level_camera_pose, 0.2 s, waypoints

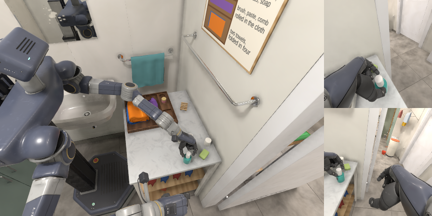R 52 658 146, 13 90 42, 99 -13 -2, 34, tips 15 13 125, 15 80 125, 6 43 74, -10 40 66, -21 39 60. L 135 765 363, 6 91 -42, -99 0 -14, 25, tips 15 -19 124, 15 -74 125, 6 -44 74, -10 -41 66, -21 -39 60. Base. Camera 850, -1 74 67, 100 1 0
R513665286513590542599487498034t500500500i500500500m500500500r500500500l500500500 L534691341506591458401500486025t500500500i500500500m500500500r500500500l500500500 B500500500

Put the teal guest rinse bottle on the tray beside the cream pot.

R513664286512590541599487499033 L534691341506591458401500485024i500500499m499500500l500499500 B499500500
